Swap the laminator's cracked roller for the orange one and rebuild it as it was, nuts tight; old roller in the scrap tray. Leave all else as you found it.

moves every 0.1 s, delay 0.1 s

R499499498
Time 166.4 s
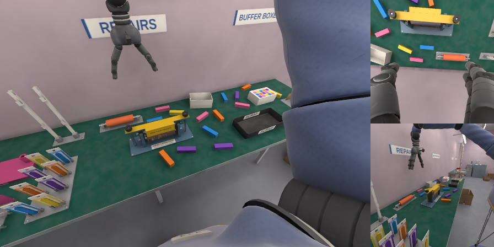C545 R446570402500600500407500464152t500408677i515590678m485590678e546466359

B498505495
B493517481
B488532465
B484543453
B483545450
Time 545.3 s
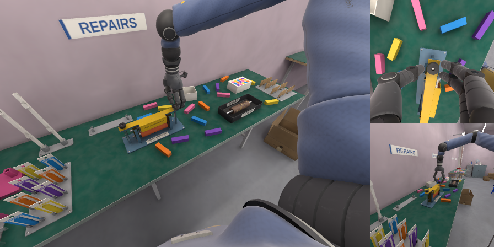C545 R489613396500600500572500431037t500470676i515529678m485529678e588490371

R499498498500450500500
R499497498500450500500
R499499498500450500500e496492496
R499499498500451500500
R500499498501451500500
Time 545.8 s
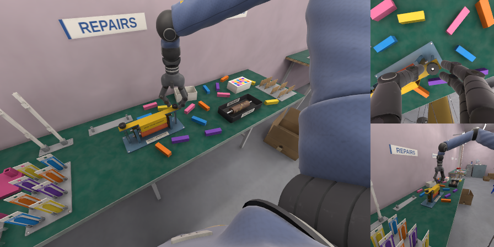C545 R489613396500600500599500514037t500470676i515529678m485529678e585484368

R500499498501450500500t500501500i500498500m500498500e496491496
R501500498500450500500t500509500i500489500m500490500
R499500498500450500500t500502499i500497499m500498499e494490495
R500500499500460500500t500501500i500498500m500498500
R500499499500478500500t500499500i500495500m500495500
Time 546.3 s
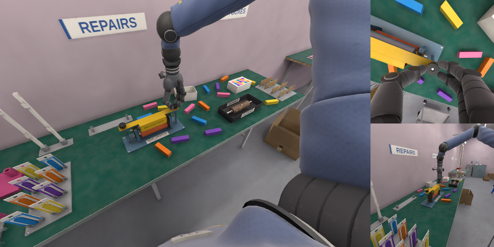C545 R489614396500600500554500584028t500473676i515524678m485524678e583478365

Rt500499500i500495500m500496500
Rt500499501i500495500m500495500
Rt500504499i500497499m500497499
R499498498500508500500t500511497i500492497m500493497e505512507
R498498498500525500500t500514495i500490496m500491496e511523512
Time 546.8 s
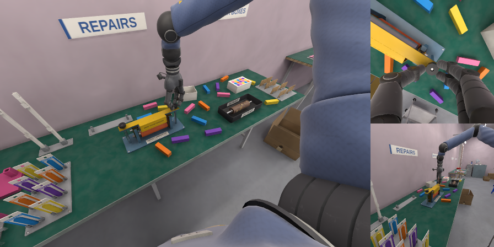C545 R489614396500600500552500586023t500475676i515520678m485520678e583480366

R499499499500541500500t500515495i500487495m500488496
R499498499500548500500t500517493i500485494m500486495
R499498499500550500500t500520492i500483493m500485494
R499498499500551500500t500522490i500482492m500483493e504512506
R499498499500550500500t500525489i500480491m500481492
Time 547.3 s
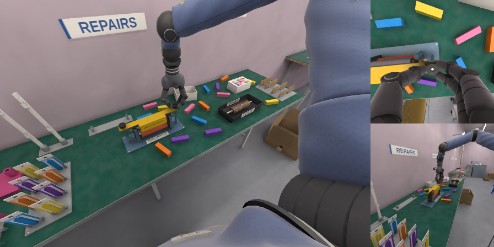C545 R489614396500600500598500520020t500476675i515519677m485518677e588488370

R499498500500551500500
R499498500500550500500e504512505
R499498500500550500500
R499498500500550500500e503510504
R500498500500548500500e502505502
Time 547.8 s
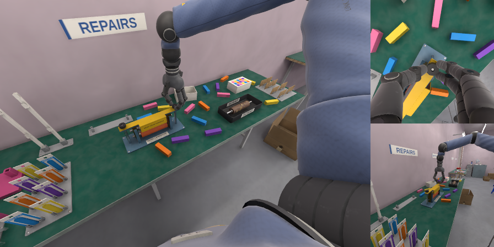C545 R489614396500600500575500434019t500477675i515519677m485518677e589494372

R500498500500547500500e500501500
R500498500500548500500
R500498500500549500500
R500498499500547500500e503510504
R500498499500541500500
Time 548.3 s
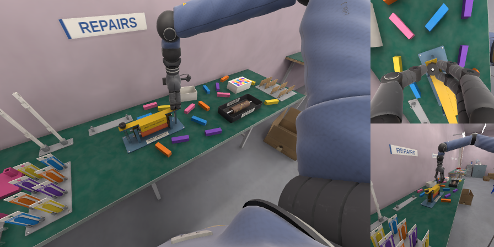C545 R489614396500600500499500400019t500477675i515519677m485518677e590497373

R500498499500536500500
R500498499500535500500e502507502
R500498499500535500500
R500498499500535500500
R500498499500535500500e500500500
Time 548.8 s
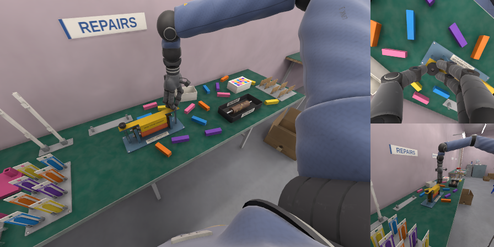C545 R490614396500600500439499421018t500477675i515518677m485519677e592500374

R500498499500535499500
R499499499500493500500t500523490i500483493m500478491e502506502
hold
Ri500486494m500476491
hold
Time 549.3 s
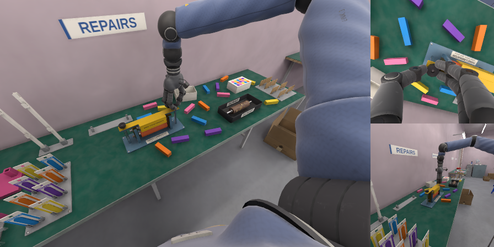C545 R490614396499600499434499425018t500477675i515515676m485521677e592500374

hold
R499499499
hold
hold
hold
R499499499500500500500
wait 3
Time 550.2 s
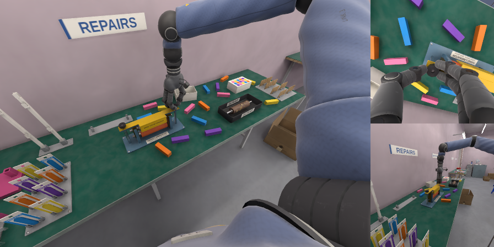C545 R490614396499600499433499426018t500477675i515515676m485521677e593501374

R498499499500511500500t500521491i500487495m500478492e497494498
R498498500500521499500t500510497i500494498m500490497e494489497
R497498500500517499500t500499500i500501500m500500501
Rt500498500i500502500m500501500
R498499501t500497500i500504500m500502500
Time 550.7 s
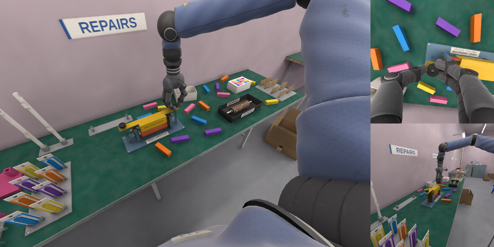C545 R490614396500600499419500441022t500475676i515516677m485523678e591498374

Rt500497500i500504500m500503499
Rt500495500i500511500m500505499
Rt500497501i500512501m500505500
Rt500498501i500512501m500503501
Ri500504501
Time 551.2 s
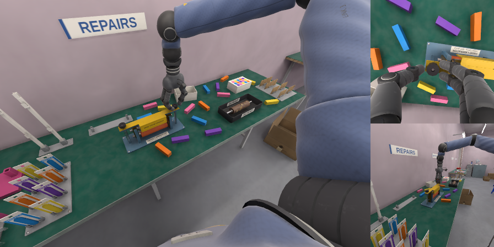C545 R490614396500600499419500441036t500470676i515529677m485529678e591498373

R500497498
R500488498i500498500e502494497
R499478498500499500500e502489494
R496469497500496500500i500499500e500484492
R491466495500491500500
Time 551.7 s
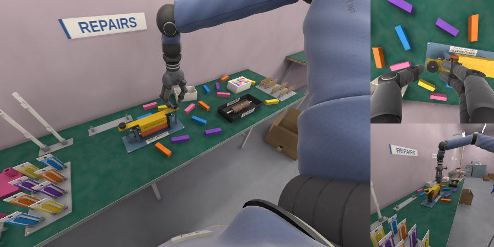C545 R489607396500600499420499439037t500470676i515529678m485529678e592493371

R482469489501480500500
R474478483501470500500
R467487479500461500500e470483498
R463494477500456499500
R460497475500453500500
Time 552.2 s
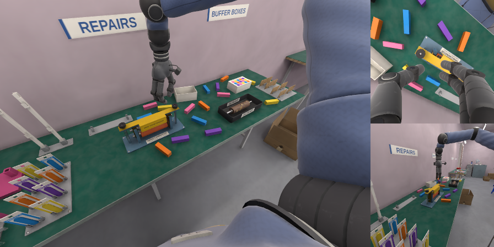C545 R476597388500600500466500406036t500470676i515529678m485529678e579483369

R460497475500452500500e464489499
R460497475500453501500e463487497
R461497475500453501500e463488496
R460497475500453501500e462489495
R461498475501453500500e462490494
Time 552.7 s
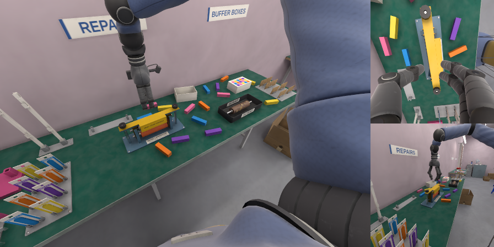C545 R455596375500600500550500413036t500470676i515529678m485529678e559475366

R461498475501453500500e461490492
R460498475500453501500e461490491
R462501476500455501500e463491491
R465505478500458501500e464495492
R472514482500466501500e469502496
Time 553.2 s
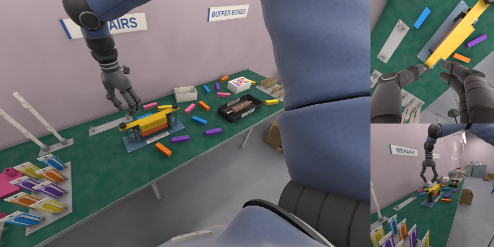C545 R435597363500600500598500478036t500470676i515529678m485529678e537470361

R481520487500476501500
R490522493500487501500
R496518496500495500500
R499510498500499500500
hold
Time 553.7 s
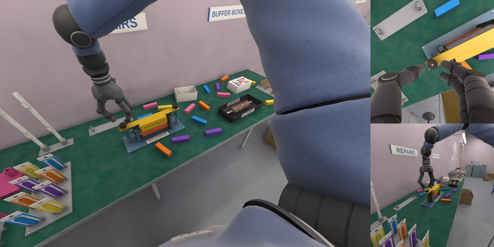C545 R430607360501600500600499502036t500470676i515529678m485529678e529473362

hold
hold
hold
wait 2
R499506498
R499513498
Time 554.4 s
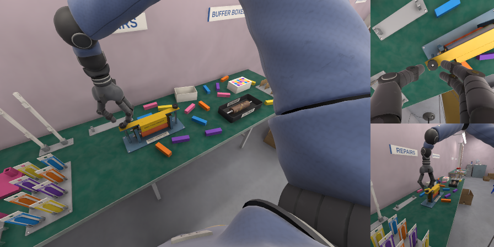C545 R430607360500600500600500501036t500470676i515529678m485529678e529474362

R499517498
R500515499
R500509499
hold
hold
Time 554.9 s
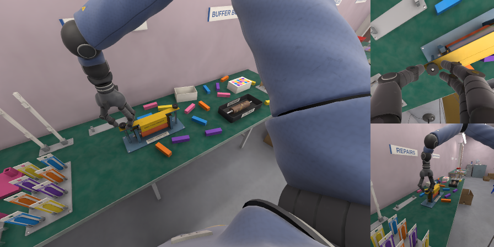C545 R430614360500600500600500501036t500470676i515529678m485529678e528478365

Rt500504500i500497500m500495500
Rt500511500i500489500m500489500
Rt500502500i500499500m500498500
Rt500508498i500494499m500493498
Rt500514494i500491497m500490496
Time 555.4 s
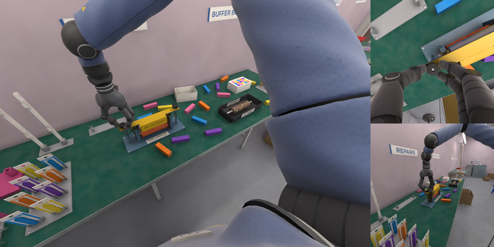C545 R430614360500600500600500501026t500475677i515524678m485523678e528478365

Rt500520492i500485495m500485494
Ri500488496
Rt500520492i500487496m500485495
hold
Ri500488496
hold
R500498499500502500500t500523490i500485494m500483493
R500498499500514500500t500526488i500483493m500480492
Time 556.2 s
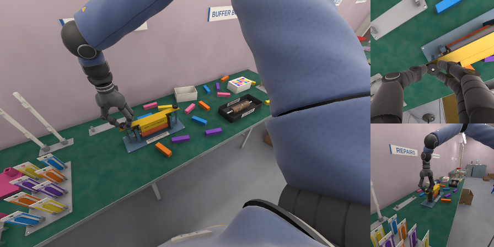C545 R430614360500600500600500501020t500478676i515520677m485520677e528478365

R500498499500527500500t500527488i500482493m500479492e503509506
R500498499500534500500
R500498499500535500500
R500498499500534500500e503511508
R500498499500535500500
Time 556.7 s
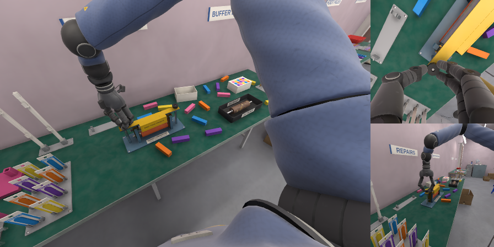C545 R430614360500600500586500449020t500478676i515519677m485520677e530482368

R500498499500535500500
R500498499500533500500
R500498498500526500500e501508504
R500498498500518500500
R498498498500513500500
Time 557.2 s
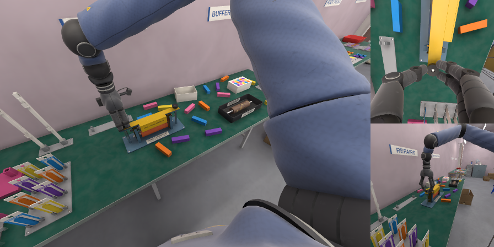C545 R430614360500600500550500414019t500478676i515517676m485521678e531486370

R498498498500512500500i500486494m500477491
R498498497500512500500
R498498497500512500500
R499499499500497500500
hold
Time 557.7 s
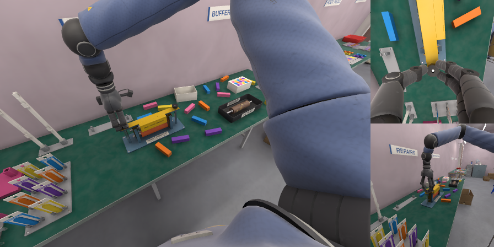C545 R430614360500600500539500408018t500479676i515517676m485521678e532488372

hold
hold
hold
R499499498500512500500t500517493i500491497m500484495
R499498498500523500500t500504499i500498499m500496499
R499499498500518500500t500499500i500501500m500501500
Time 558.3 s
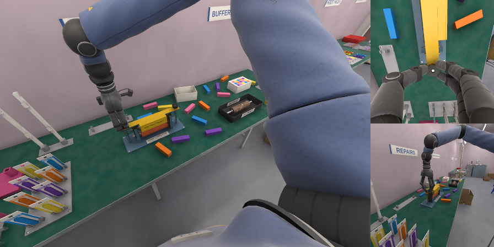C545 R431614361500600500532500405019t500478676i515517676m485522678e533490373

R498499498t500498500i500503500m500501500e498501500
Rt500497500i500504500m500502500
Rt500495499i500507500m500505499
R499499499500501500500t500494500i500509501
hold
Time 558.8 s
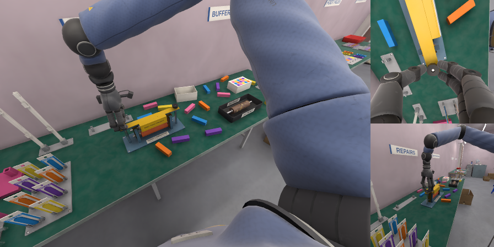C545 R430614361500600500521500402029t500473676i515523677m485526678e532489373

Rt500498501m500502500
hold
R500497499
R500490499
R499481499501499500500t500495500i500505500m500505500
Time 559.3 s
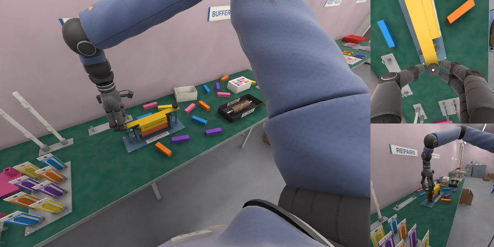C545 R431612361500600499520499402037t500470677i515528677m485529678e533489372

R499472499501497500500t500487500i500514501m500513501
R500465499500494500500t500484500i500516500m500516500
R500459499500491499500i500512500m500512500e506476487
R499454499500489499500e506472483
R499453498500488500500e506473483
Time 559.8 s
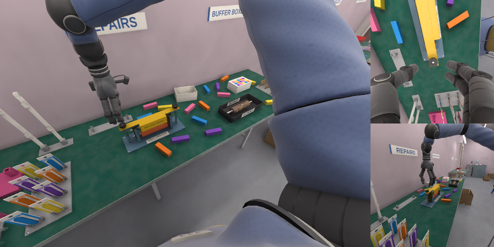C545 R430594361500600500533500405068t500454677i515545678m485545678e536477366

R499457499500489500500e506477485
R499466500500492500500
R499478499500495499500
R500489499500497499500
R499495499
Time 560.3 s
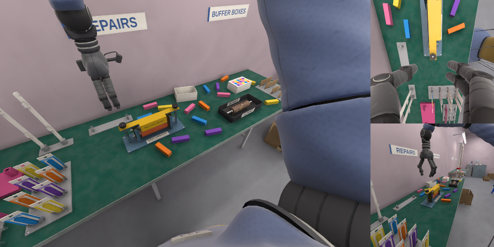C545 R430579361500600500545500411070t500453677i515545678m485545678e538468360

hold
hold
hold
hold
hold
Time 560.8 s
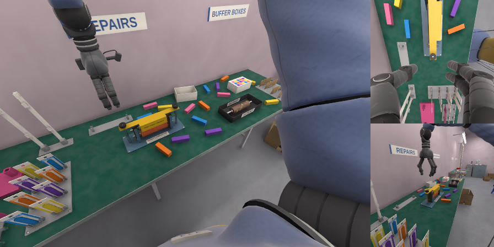C545 R430579361500600500545500411070t500453677i515545678m485545678e538468360

hold
hold
hold
hold
hold
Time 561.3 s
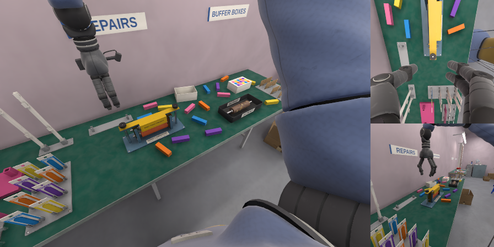C545 R430579361500600500545500411070t500453677i515545678m485545678e538468360

done
